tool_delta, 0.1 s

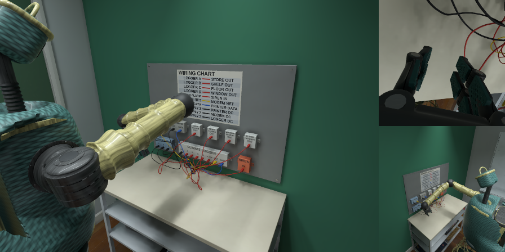R -305 601 1192, 41 91 -11, 77 -41 -49, 45. Camera 766, -1 34 94, 100 2 0

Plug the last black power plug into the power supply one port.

R484561515505499500507
